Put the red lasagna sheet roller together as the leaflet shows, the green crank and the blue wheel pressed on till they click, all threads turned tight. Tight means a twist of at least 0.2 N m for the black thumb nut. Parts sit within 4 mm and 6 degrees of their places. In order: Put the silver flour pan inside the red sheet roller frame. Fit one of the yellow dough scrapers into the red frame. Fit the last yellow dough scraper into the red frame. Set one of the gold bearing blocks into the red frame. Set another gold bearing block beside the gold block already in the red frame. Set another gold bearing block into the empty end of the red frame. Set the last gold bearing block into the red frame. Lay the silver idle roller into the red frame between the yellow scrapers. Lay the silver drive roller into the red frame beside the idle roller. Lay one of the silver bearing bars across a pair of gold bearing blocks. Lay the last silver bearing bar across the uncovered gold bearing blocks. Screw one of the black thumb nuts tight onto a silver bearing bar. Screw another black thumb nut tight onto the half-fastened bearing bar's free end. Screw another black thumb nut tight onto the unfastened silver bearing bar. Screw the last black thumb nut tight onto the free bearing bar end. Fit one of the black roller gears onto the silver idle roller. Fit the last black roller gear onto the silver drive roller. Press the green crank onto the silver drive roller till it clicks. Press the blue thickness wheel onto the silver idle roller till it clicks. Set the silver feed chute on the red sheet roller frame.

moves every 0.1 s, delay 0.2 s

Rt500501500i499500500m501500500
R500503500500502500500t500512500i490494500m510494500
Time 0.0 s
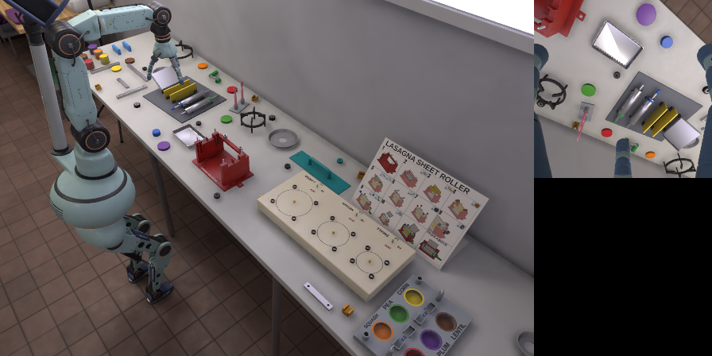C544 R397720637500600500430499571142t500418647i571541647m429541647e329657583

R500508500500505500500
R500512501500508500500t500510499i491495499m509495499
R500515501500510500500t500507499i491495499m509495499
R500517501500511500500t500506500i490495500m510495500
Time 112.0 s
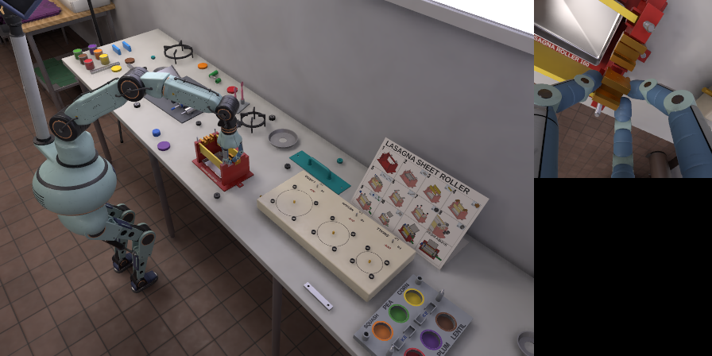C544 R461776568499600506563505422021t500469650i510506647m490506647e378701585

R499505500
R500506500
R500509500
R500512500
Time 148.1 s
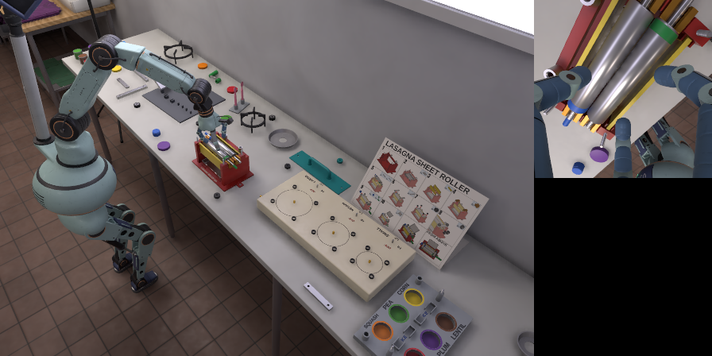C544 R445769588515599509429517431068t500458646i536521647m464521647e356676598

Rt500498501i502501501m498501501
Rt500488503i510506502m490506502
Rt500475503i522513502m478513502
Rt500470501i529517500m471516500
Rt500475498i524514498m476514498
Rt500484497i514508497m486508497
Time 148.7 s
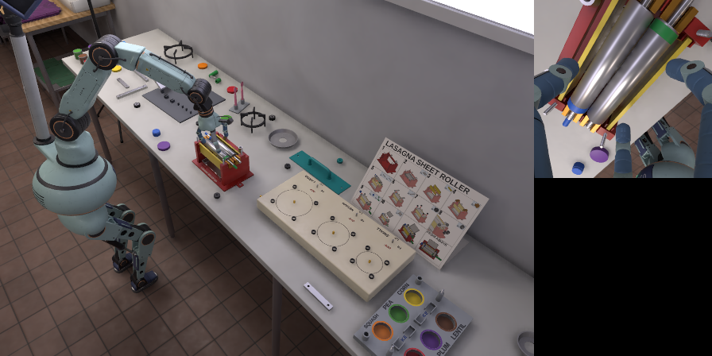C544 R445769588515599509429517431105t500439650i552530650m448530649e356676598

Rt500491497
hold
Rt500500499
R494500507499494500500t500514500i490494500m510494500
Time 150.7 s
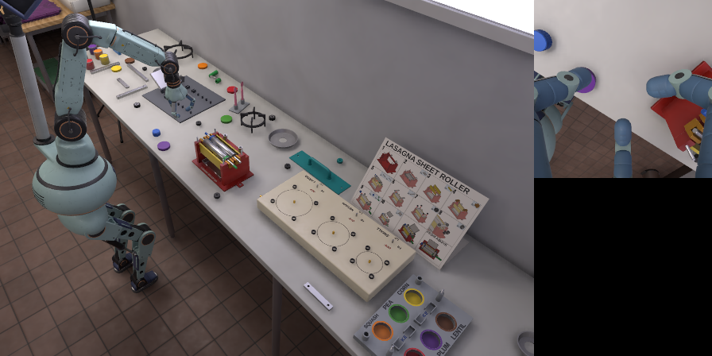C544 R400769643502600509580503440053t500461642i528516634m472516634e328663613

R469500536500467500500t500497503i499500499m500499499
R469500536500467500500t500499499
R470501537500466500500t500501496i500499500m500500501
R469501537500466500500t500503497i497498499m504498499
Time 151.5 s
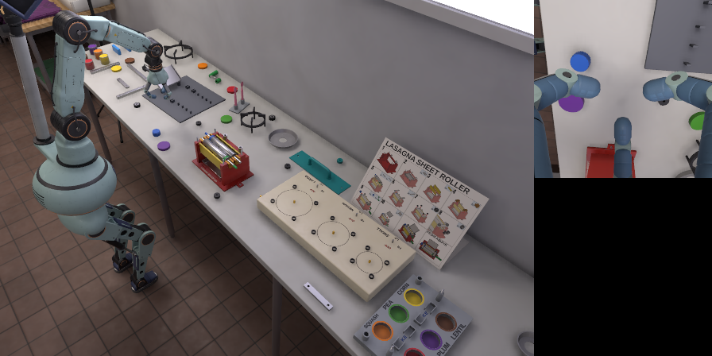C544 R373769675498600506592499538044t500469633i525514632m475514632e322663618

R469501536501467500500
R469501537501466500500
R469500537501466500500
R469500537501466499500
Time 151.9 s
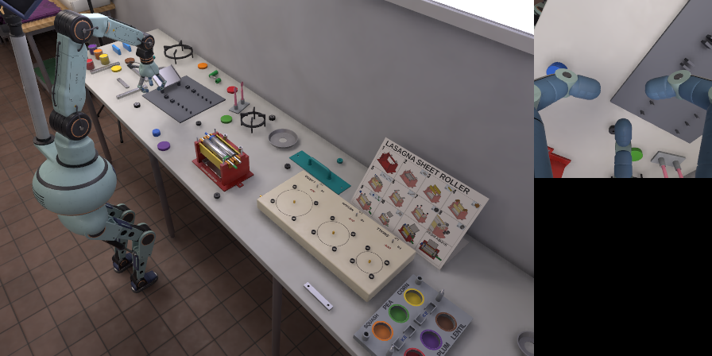C544 R359769692496600504561499579046t500469632i527515632m474516632e321664624

R470500536500467499500
R469500537501467500500
R469501537501467500500
R469501536501466500500
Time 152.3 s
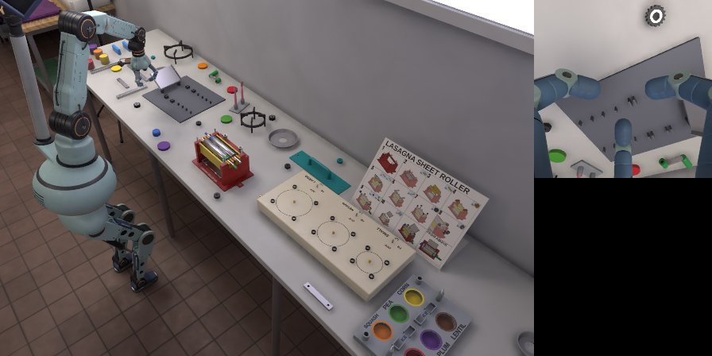C544 R346769708496600502514498599046t500469632i527515633m474516632e321667633

R469501536501466500500
R469500537501467500500
R469500537501467499500
R469501537501466499500
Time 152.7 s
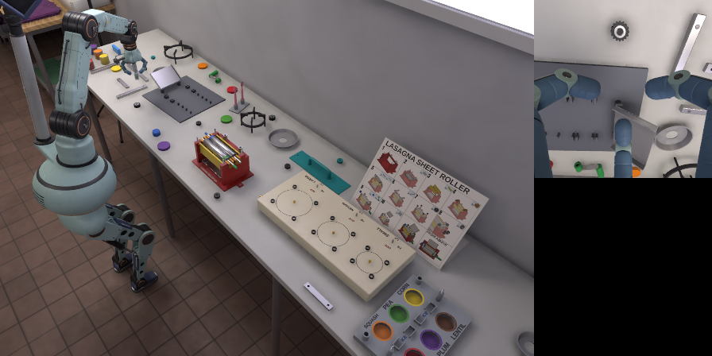C544 R332770724496600501463498593046t500469632i527515633m474516632e318673644

R469501536501466500500
R469501536501467500500
R469501537501466500500
R469504537501466500500
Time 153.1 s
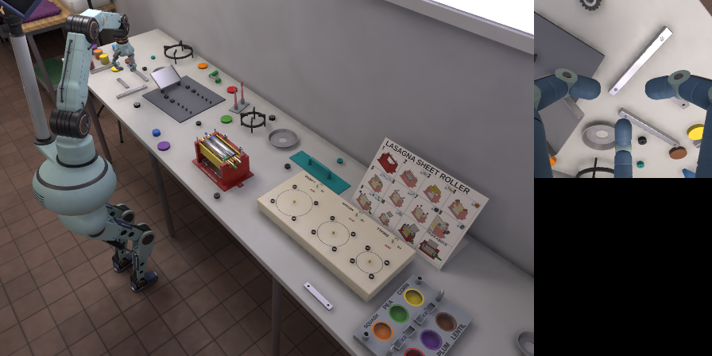C544 R319770741497600500422497562046t500469632i527515633m474516632e314681657

R469508537502466499500
R471513535502467499500
R472519534501466500500
R476527530501466500500
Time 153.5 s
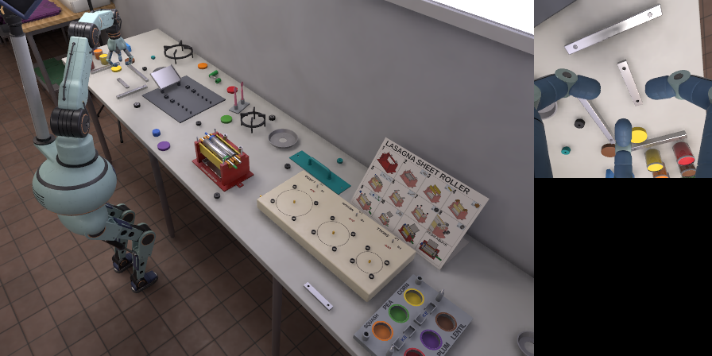C544 R306772757498600500401498515046t500469632i527515633m474516632e308693670

R482535525501467499500
R487540518501467499500
R493544510501467499500
R498540505501474499500
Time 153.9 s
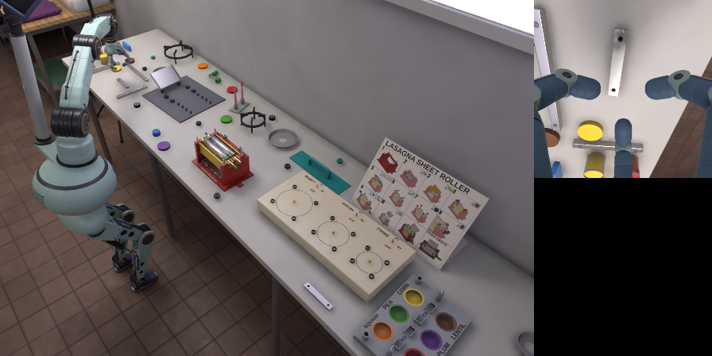C544 R296785769499600499406499465046t500469632i527515633m474516632e301713682

R500533503501486500500
R500521502
R500510501501499500500
hold
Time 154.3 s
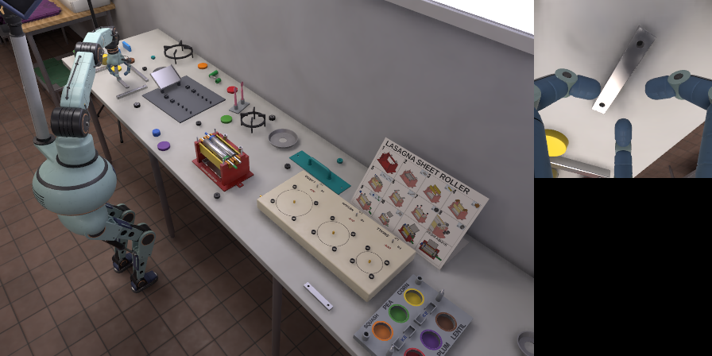C544 R295801771500600499422500437046t500469632i527515633m474516632e299723686

hold
R500499500
R499502500
R498507499500501500500
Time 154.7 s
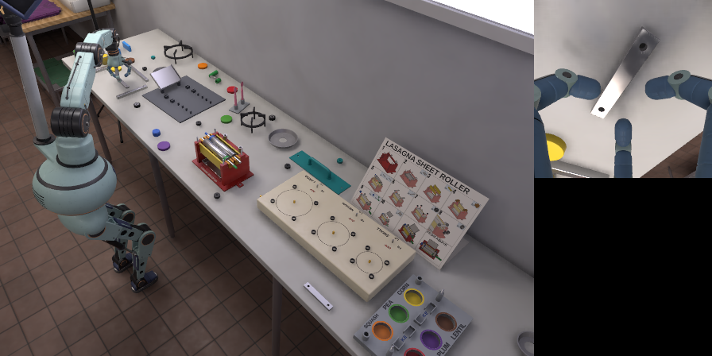C544 R295802771500600500422500437046t500469632i527515633m474516632e299724686

R498512499
R499517499
R500519500
R500516500
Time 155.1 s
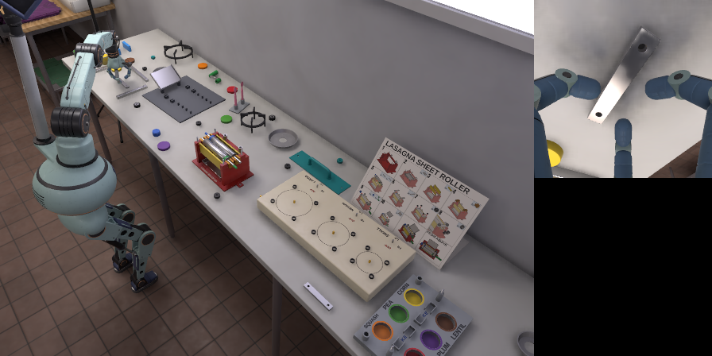C544 R294806771500600500422500438046t500469632i527515633m474516632e299724686

R500510500
R500504500
hold
Rm499500501
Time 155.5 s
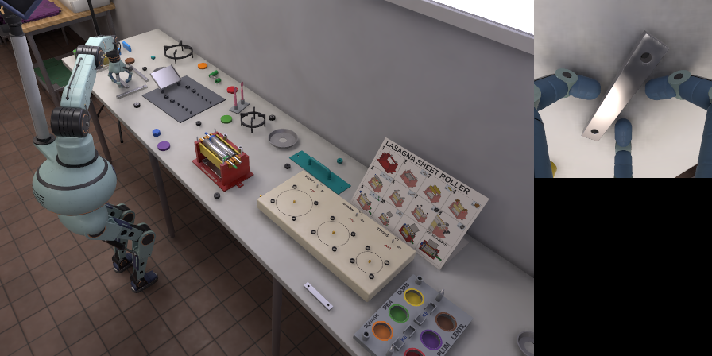C544 R294811771500600500422500438046t500469632i527515632m474516632e299727687

hold
Rt500504500i496498501m503498501
hold
Rt500504500m504498500
Rt500505500i496498500m504498500
Ri496498500m504498500
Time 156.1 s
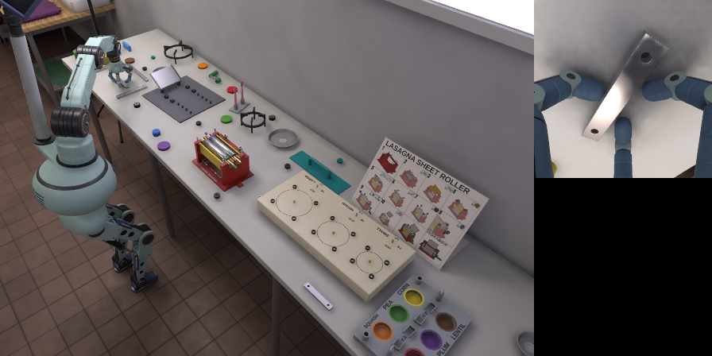C544 R294811771500600500422500438039t500472632i524514632m476514632e299727687

Rt500503500m503498500
Rt500503501i496498501m503498501
Ri497498501m503498501
Rt500498500i496498500m504498500
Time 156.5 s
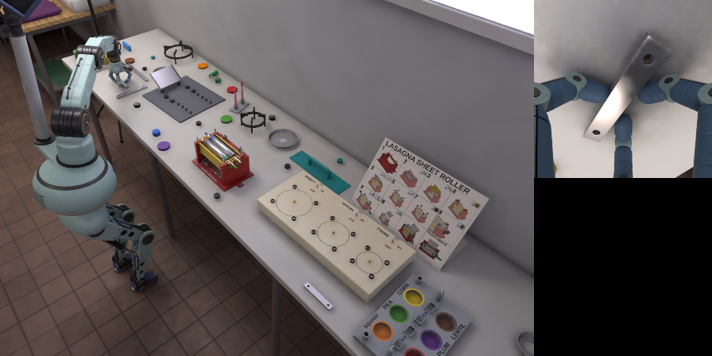C544 R295812771500600500422500438030t500477632i520512632m480512632e299727687

Ri496497500m499500500
Rt500500499i500499500m500499500
Rt500504499i499499499m502498499
Rt500506498i497498498m505497498
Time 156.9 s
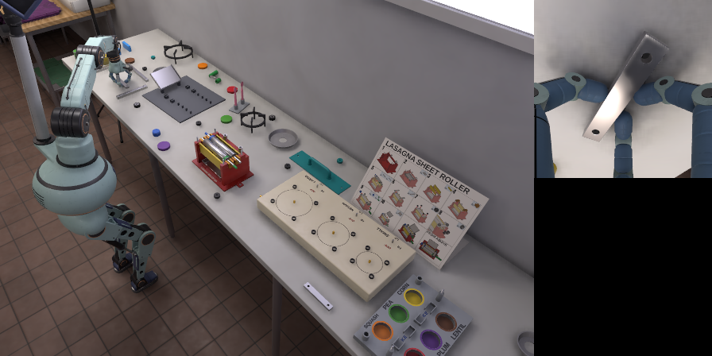C544 R294811771500600500422500438027t500476632i516510632m482511632e299727687

Ri497497498
Ri497497498m504496498
Ri497496498
hold
hold
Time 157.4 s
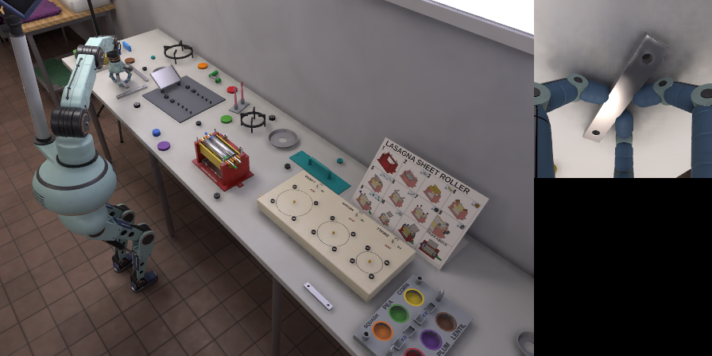C544 R295812771500600500422500438023t500478632i515510631m485510631e299727687

R500486500
R501469499500503500500
R504456496500511500500
R509453490500519500500i499496498m501496498
R516454484500524501500
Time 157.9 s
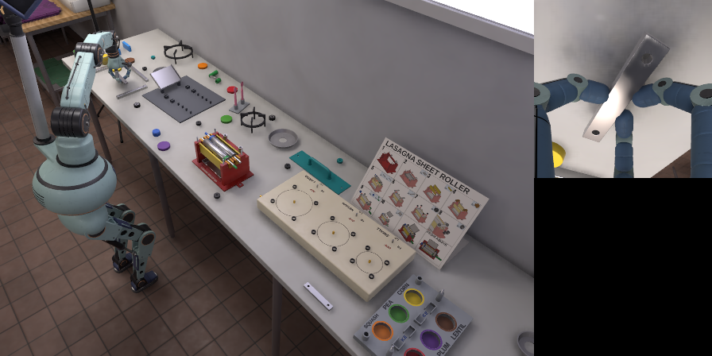C544 R295803771500600500419500441022t500477632i514510632m485510631e299724686

R522460477500524501500
R527467470499524500500
R531473466499524500500
R534480464499524500500
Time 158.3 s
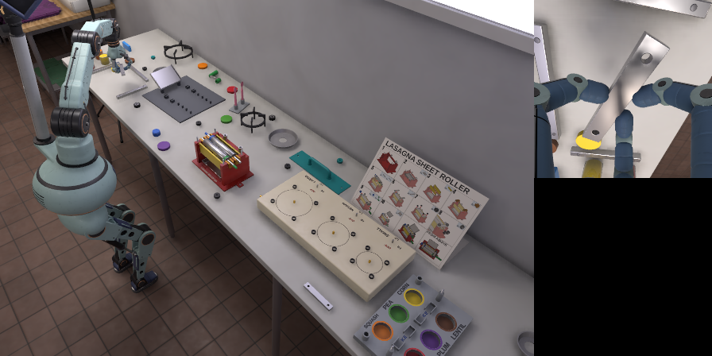C544 R302784763500600501404500472023t500477632i514510631m485510631e304706679

R535485464499524500500
R535488463499524500500t500505498m500496499
R535489463500523500500
R535489463500523499500
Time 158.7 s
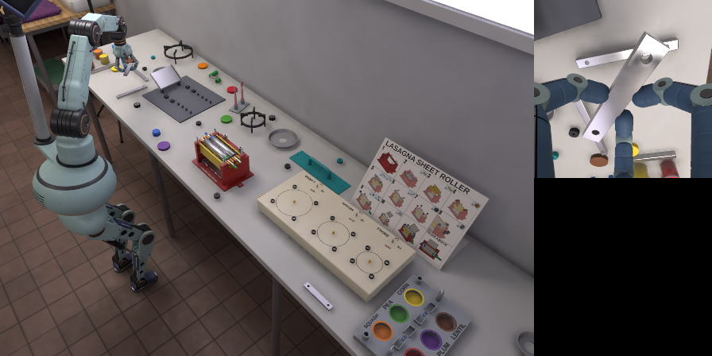C544 R317776747499600500400499509022t500477632i514510631m485510631e311689665

R535489462499524499500
R536489462499524500500i500495499
R535489463499524500500
R534489464499523500500
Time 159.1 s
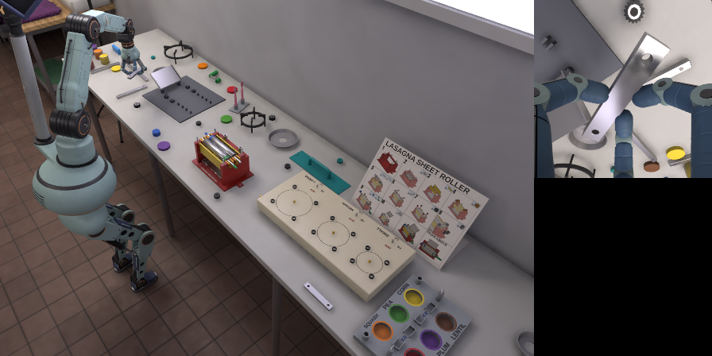C544 R332772730500600501410500544023t500477632i514510631m485510632e317678652

R532490467499521500500
R526492473499518500500
R520494479500513499500
R510497489500507499500
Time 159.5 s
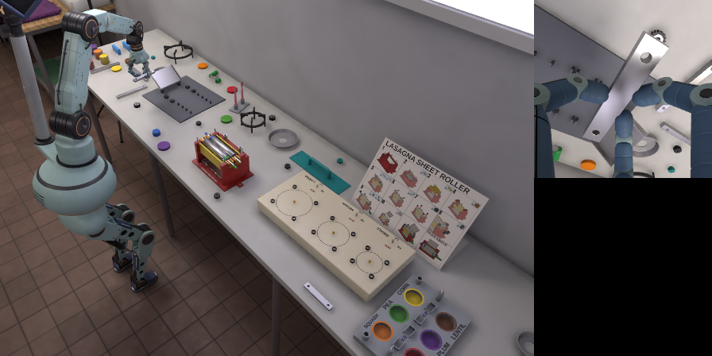C544 R347767714500600500430499571023t500477632i515509632m485510632e320671640

R503499497
R500500500499500500500
hold
hold
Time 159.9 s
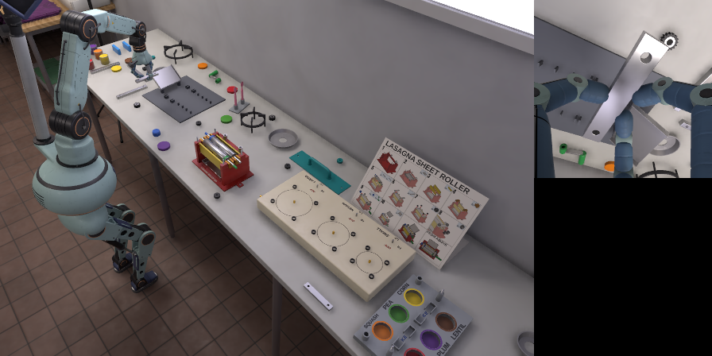C544 R350766710500600501437500578023t500477632i515509632m485510632e321669636

B500498500
B500496500
B499494500
B499491500
